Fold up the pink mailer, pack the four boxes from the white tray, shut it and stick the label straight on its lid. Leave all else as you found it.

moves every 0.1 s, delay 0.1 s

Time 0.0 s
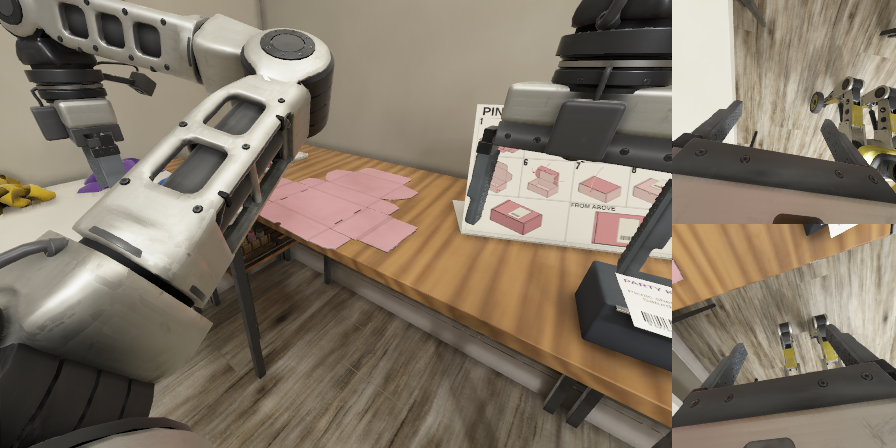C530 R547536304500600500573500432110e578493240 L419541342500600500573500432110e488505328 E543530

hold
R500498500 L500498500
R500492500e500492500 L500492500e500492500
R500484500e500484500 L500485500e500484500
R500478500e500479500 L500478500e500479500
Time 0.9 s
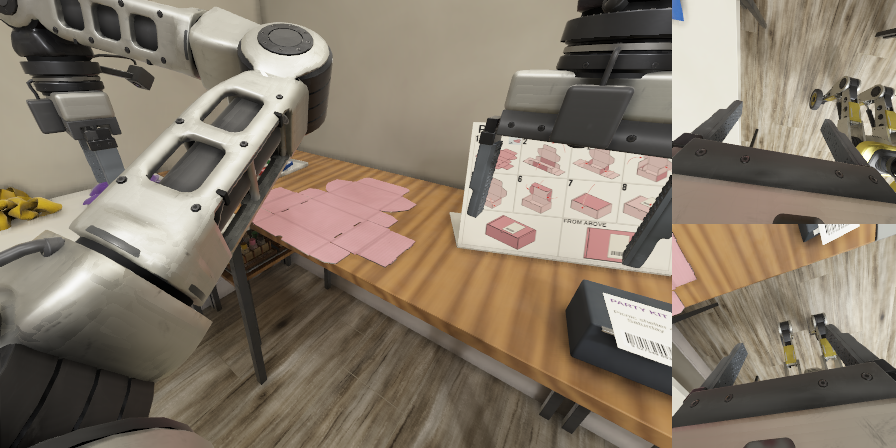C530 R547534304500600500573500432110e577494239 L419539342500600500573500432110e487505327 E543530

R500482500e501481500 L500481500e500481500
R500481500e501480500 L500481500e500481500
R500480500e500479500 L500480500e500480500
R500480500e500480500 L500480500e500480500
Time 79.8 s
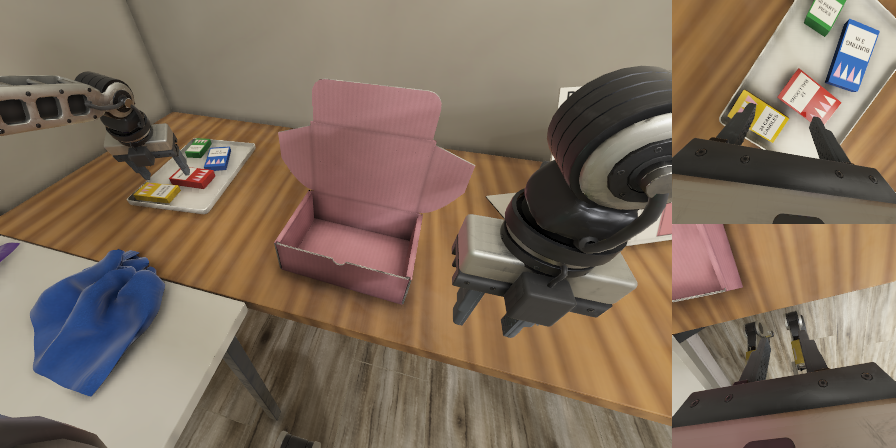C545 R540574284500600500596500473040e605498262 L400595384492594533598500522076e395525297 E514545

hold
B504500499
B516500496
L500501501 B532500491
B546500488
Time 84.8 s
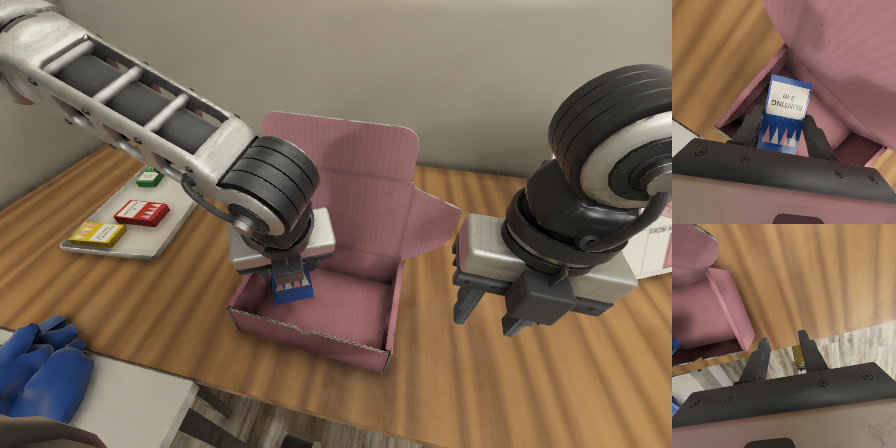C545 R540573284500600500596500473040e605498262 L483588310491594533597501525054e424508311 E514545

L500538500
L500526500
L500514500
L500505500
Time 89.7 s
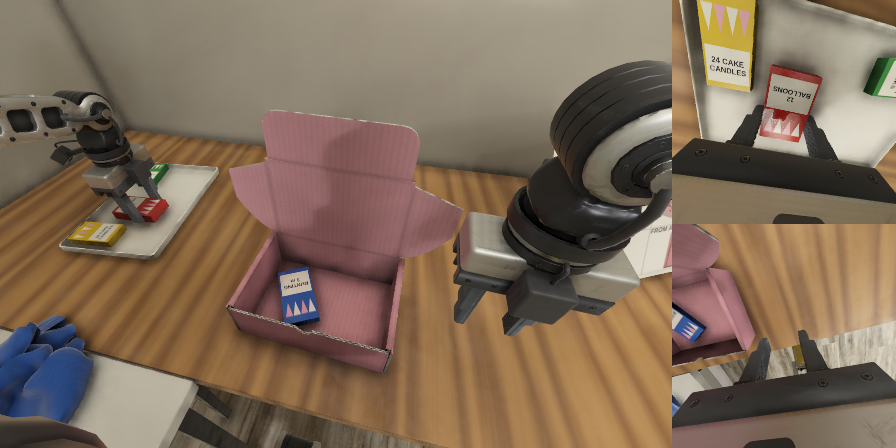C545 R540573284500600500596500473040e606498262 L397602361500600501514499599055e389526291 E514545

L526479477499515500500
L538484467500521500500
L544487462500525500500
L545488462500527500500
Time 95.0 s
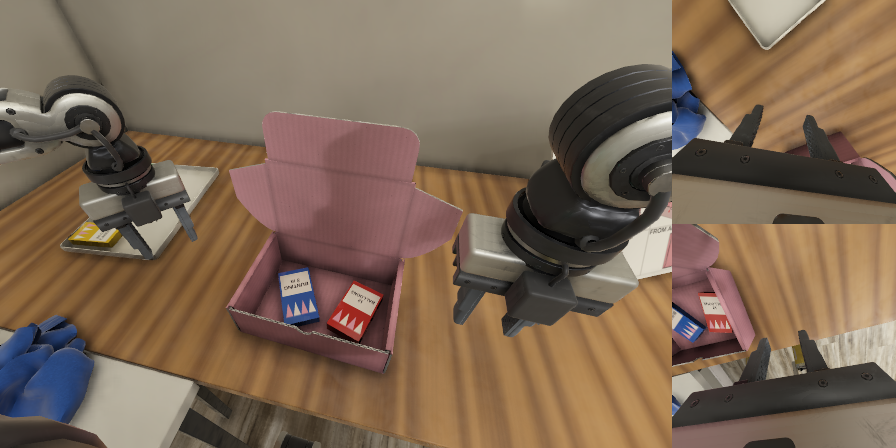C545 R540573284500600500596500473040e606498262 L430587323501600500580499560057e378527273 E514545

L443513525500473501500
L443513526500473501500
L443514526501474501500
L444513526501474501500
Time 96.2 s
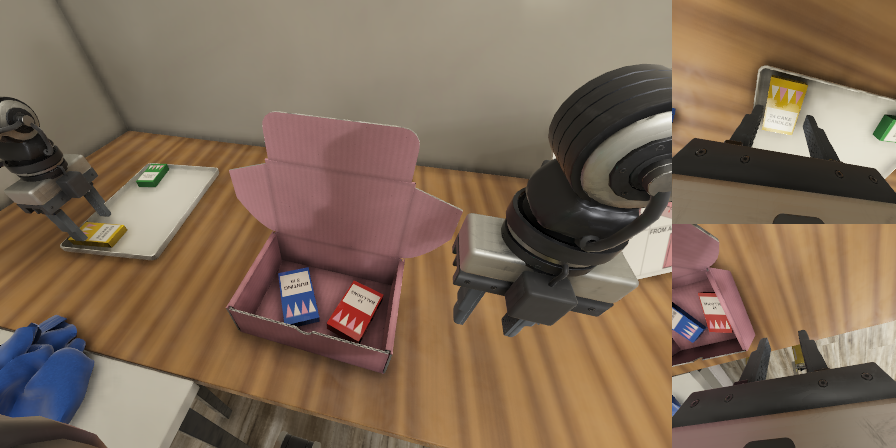C545 R540573284500600500596500473040e605498262 L379599345500600500510500600057e379529275 E514545

L499507500500499500500
L499512500500498500500
L500514500
L500512500
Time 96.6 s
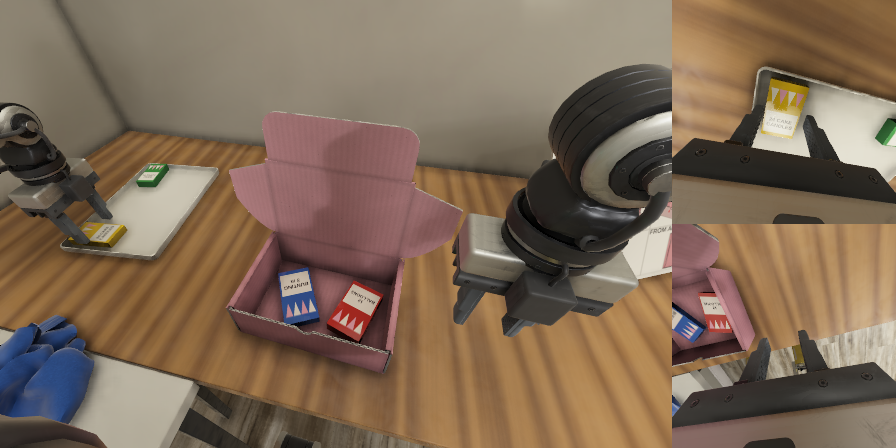C545 R540573284500600500596500473040e605498262 L378602345500600500509500600057e379530275 E514545

Re499500500 L500509500500500500489e502497504
hold
hold
hold
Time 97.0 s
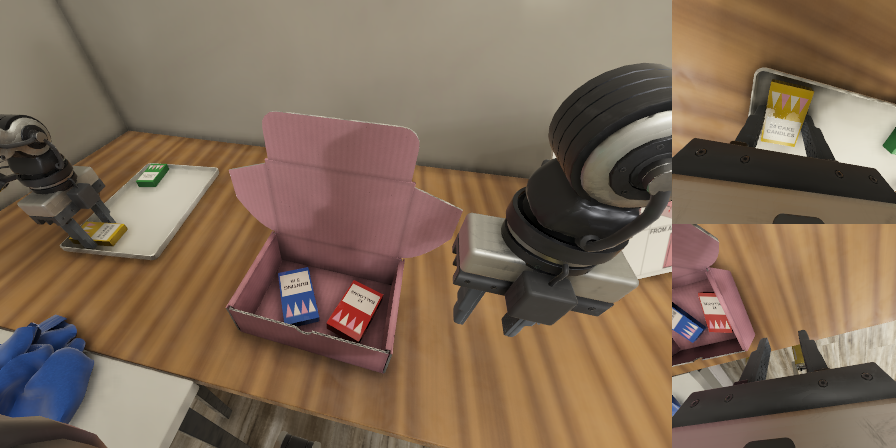C545 R540573284500600500596500473040e605498262 L378605345500600500508500600049e380529276 E514545

L500500500500500500497
L500494500500500500497
L501486500
L509478497500503500500
L520476491500507500500
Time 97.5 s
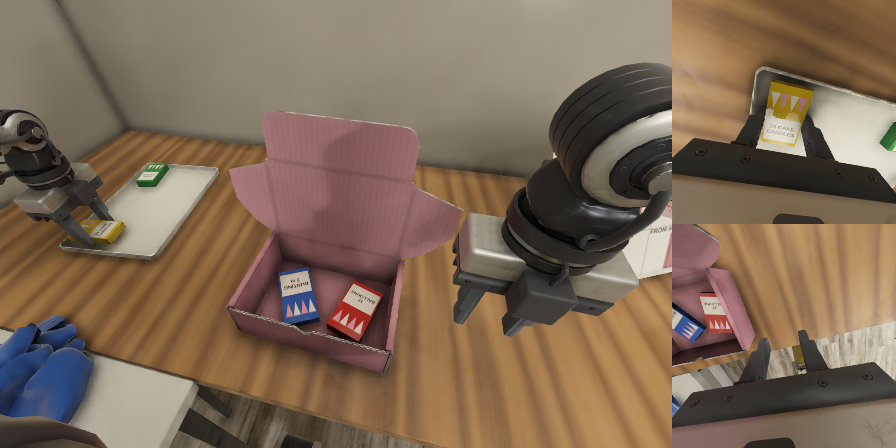C545 R540573284500600500596500473040e605498262 L379603345500600500508500600049e379529275 E514545

L535479484500512500500
L548485478500517500500
L555488476500519500500
L557488475500519500500
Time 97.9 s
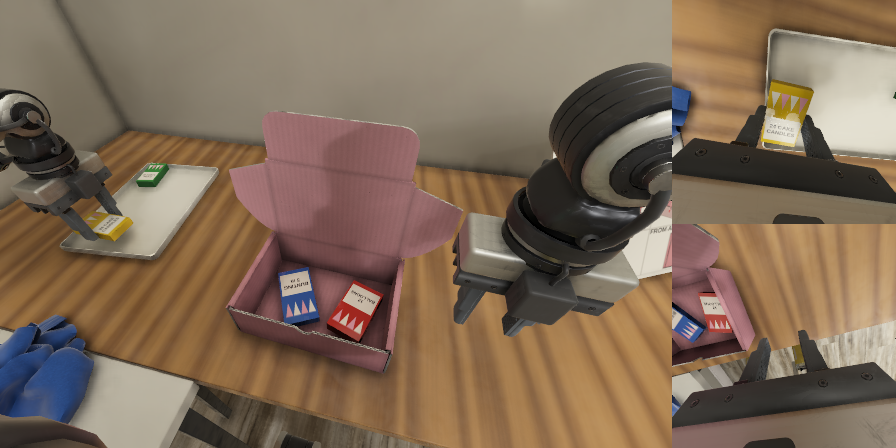C545 R540573284500600500596500473040e605498262 L393594339500600500525500597049e377530269 E514545

L557488474499519500500
L557489474499520500500
L557489475499520500500
L557488475499520499500
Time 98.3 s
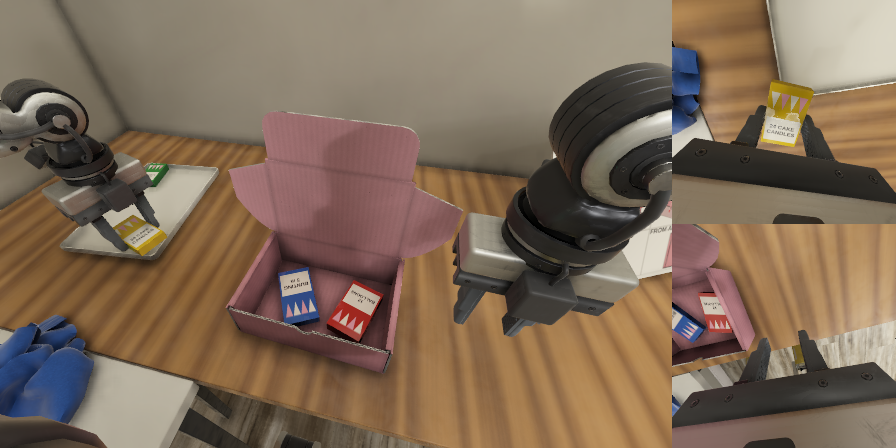C545 R540573284500600500596500473040e605498262 L417589328499600501552500586049e377529269 E514545

L558488474499520499500e511486523
L558489474499520499500e515481529
L558490477500519500500e522479536
L559493479499519500500e529477541
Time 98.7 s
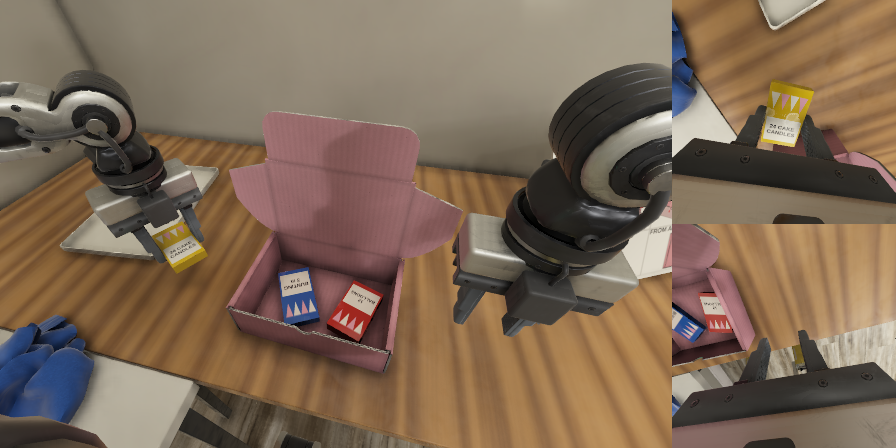C545 R540573284500600500596500473040e605498262 L442584318499600501574500567049e381524279 E514545

L561496483499520499500
L561499487499520499500
L560503488499519499500
L555508490500517499500e554491536
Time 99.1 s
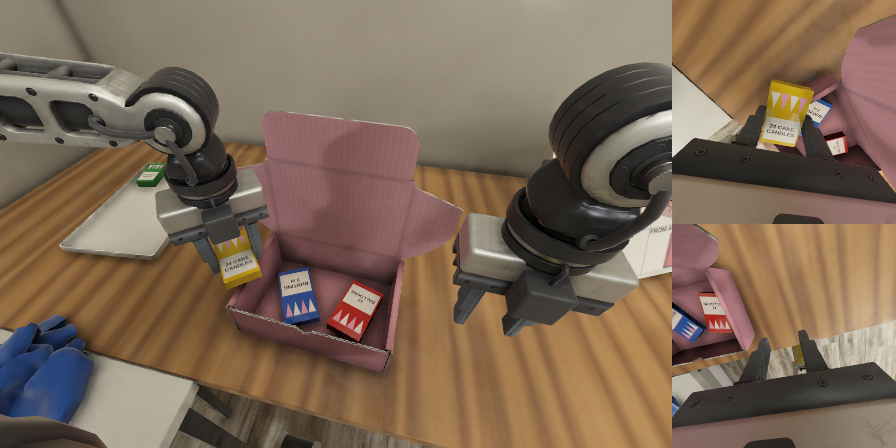C545 R540573284500600500596500473040e605497262 L467581310499600501591501542049e397515297 E514545

L539520493500511499500e540499525
L521533497500506499500
L508540500
L502538500
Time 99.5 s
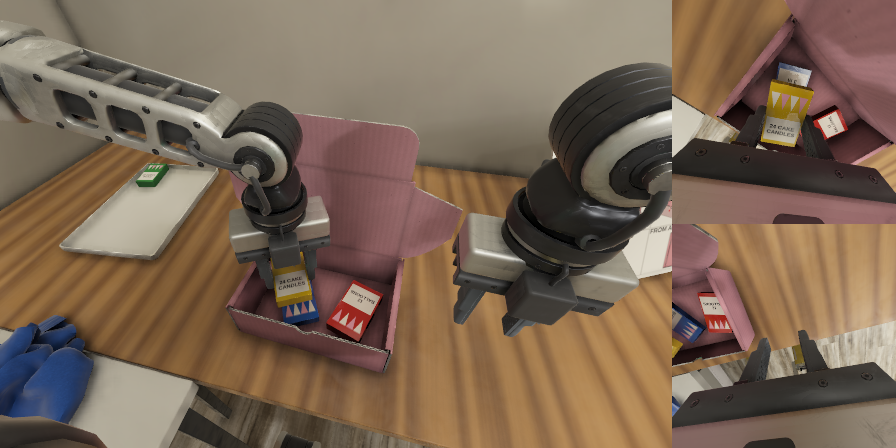C545 R540573284500600500596500473040e605497262 L483589307499600501597501526049e414515309 E514545

L500527500
L500515500
L500506500500500500500
hold
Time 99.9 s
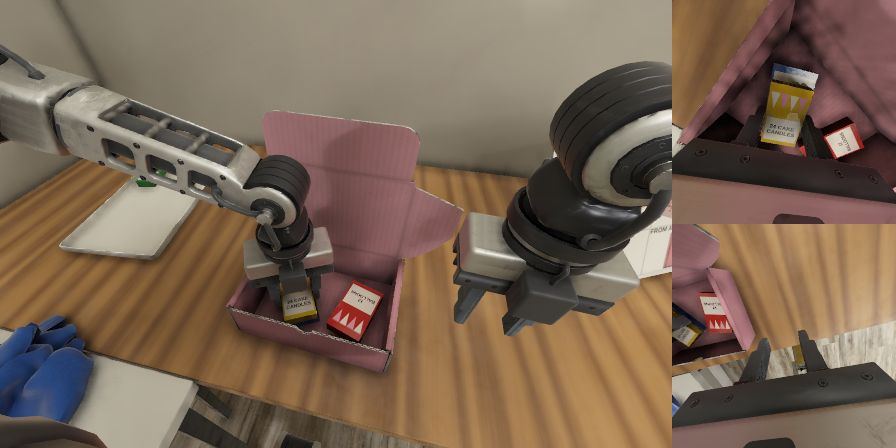C545 R540573284500600500596500473040e605497262 L484601307500600501597500525049e417521311 E514545

L500501500
hold
L500501500499500500511
hold
L500500500500500500500
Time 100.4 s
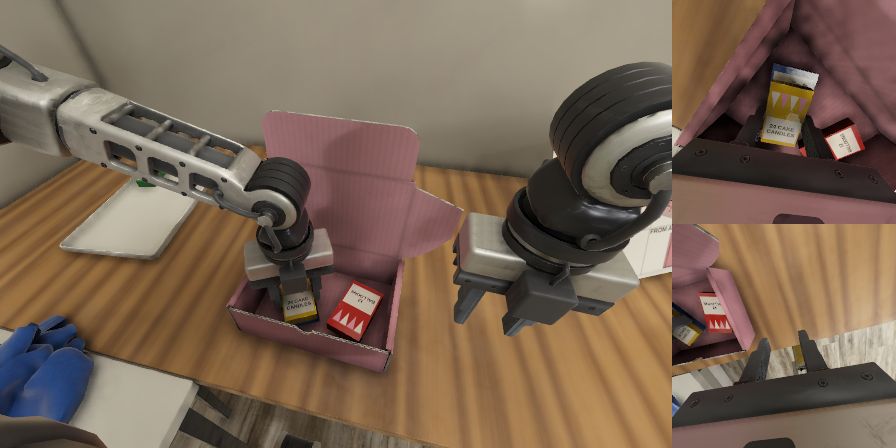C545 R540573284500600500596500473040e605497262 L484602307500600500597500525060e417521312 E514545

hold
L500497500
L500487500
L500473500
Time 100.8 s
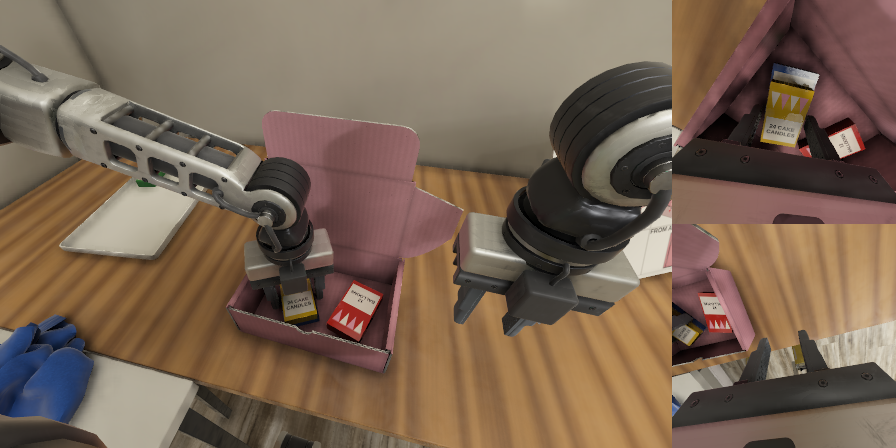C545 R540573284500600500596500473040e605497262 L484602307500600500597500525060e417521311 E514545

L498457500500498500500e490475491
L494446499500495499492
L483445497500488497500
L471450496500481495500
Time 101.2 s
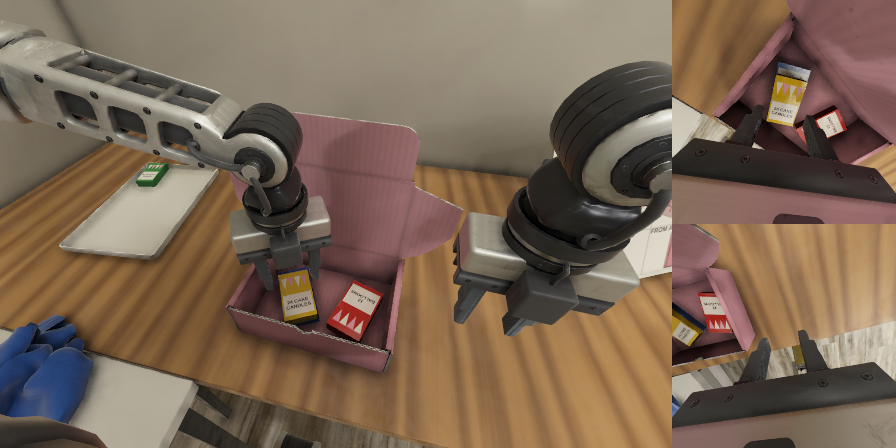C545 R540573284500600500596500473040e605497262 L483584307501600501596499529051e412512308 E514545

L462454496501475493497
L459456497501473493500
L457459499500472493500
L455462503500472493500
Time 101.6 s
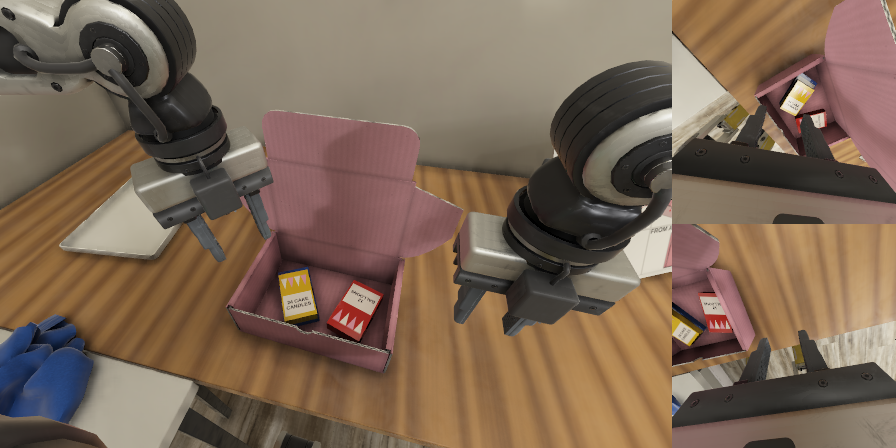C545 R540573284500600500596500473040e606497262 L469564306510599504581490558049e392511291 E514545

L452467509501472493500
L451472515501472493500
L451483522500472493500
L453493529500471493500
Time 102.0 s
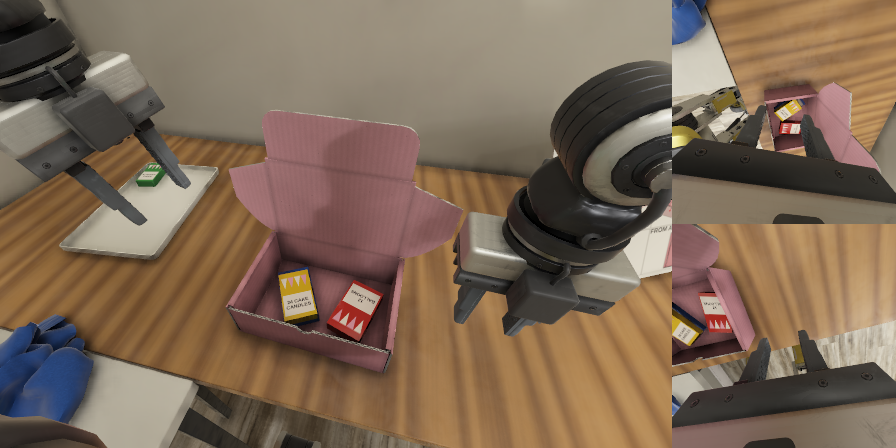C545 R540573284500600500596500473040e606497262 L451550308517598510554482582049e379521273 E514545

L455504536500471493500
L457512541501472493500
L459518544501472494500
L461521545501471494500
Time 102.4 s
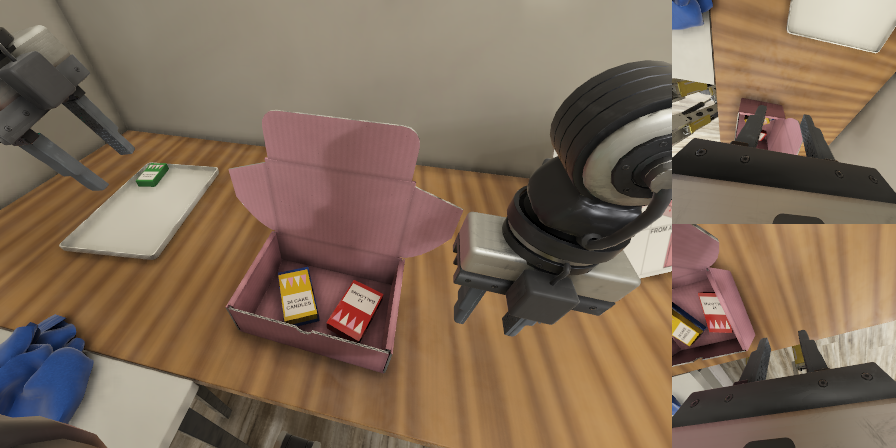C545 R540573284500600500596500473040e605497262 L432548320523596518514478597049e375530263 E514545

L463524545501471493500
L465526545501472493500
L467528545501472493500
L468529546502471494500
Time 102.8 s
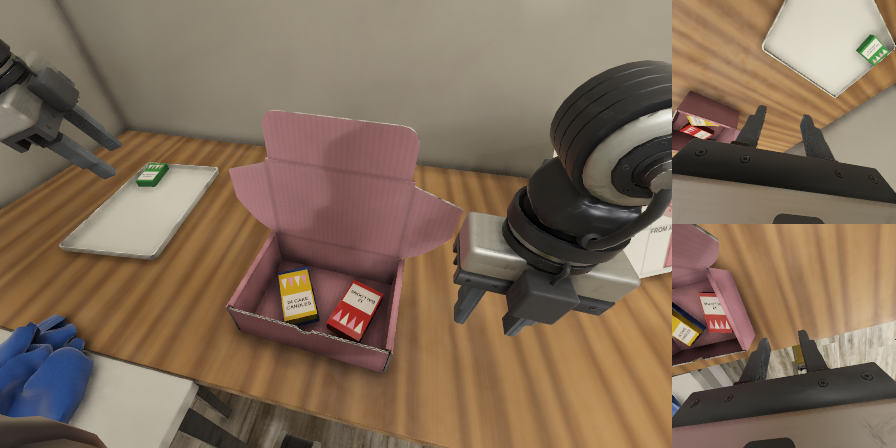C545 R540573284500600500596500473040e605497262 L414558341523593530467479592049e375531262 E514545

L469531546502471494500
L471532546501472493500
Re500500501 L472533545501472493500e509489524
L473534545502471493500
